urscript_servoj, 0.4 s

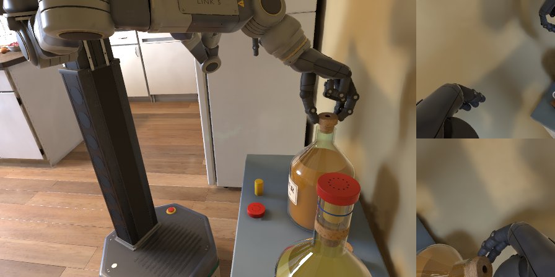R joints 14 103 -104 71 76 -49 27, 639 -1 982, 20 -18 -96, 80 60 5, 30, tips 15 24 124, 24 68 125, 5 70 125, -10 43 56, -22 42 51. L joints -88 -51 130 136 63 -89 14, 388 321 1040, 33 -2 -94, -94 3 -33, 96, tips 15 12 123, 21 -106 124, 4 -106 125, -13 -107 122, -28 -104 102. Torso joints 535. Base. Camera 744 -550 1233, -52 70 -48, 83 55 -9
servoj([0.2412, 1.8040, -1.8082, 1.2451, 1.3245, -0.8620, 0.4631]) # right
rq_move(175) # right
set_thumb([0.015, 0.024, 0.124]) # right
set_index([0.024, 0.068, 0.125]) # right
set_middle([0.005, 0.070, 0.125]) # right
set_ring([-0.010, 0.043, 0.056]) # right
set_little([-0.022, 0.042, 0.051]) # right
servoj([-1.5356, -0.8926, 2.2711, 2.3663, 1.1053, -1.5484, 0.2391]) # left
rq_move(0) # left
set_thumb([0.015, 0.012, 0.123]) # left
set_index([0.021, -0.106, 0.124]) # left
set_middle([0.004, -0.106, 0.125]) # left
set_ring([-0.013, -0.107, 0.122]) # left
set_little([-0.028, -0.104, 0.102]) # left
set_torso([0.535])
set_base([0.000, 0.000, 0.0000])

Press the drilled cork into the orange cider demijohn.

servoj([0.2422, 1.7893, -1.8165, 1.2504, 1.3040, -0.8511, 0.4775]) # right
rq_move(214) # right
set_thumb([0.018, 0.059, 0.110]) # right
set_index([0.021, 0.050, 0.119]) # right
set_middle([0.006, 0.054, 0.119]) # right
set_little([-0.021, 0.042, 0.051]) # right
